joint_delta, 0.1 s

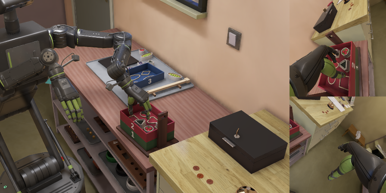R joints 93 18 -71 89 -122 96 -116, 559 -29 274, 0 0 -100, 100 0 0, 96, tips 15 -12 123, 21 106 124, 4 106 125, -13 107 122, -28 104 102. L joints 85 49 -86 97 47 -78 76, 592 282 136, 7 3 -100, -91 -41 -7, 54, tips 14 -5 126, 20 -90 127, 5 -59 113, -10 -40 66, -22 -39 60. Torso joints 368. Base. Camera 1657 -608 1108, -64 55 -54, 65 76 0

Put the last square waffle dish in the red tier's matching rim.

L500500500500500500500517t500517498i495484497m501515466r500500500l500500500 B500500500
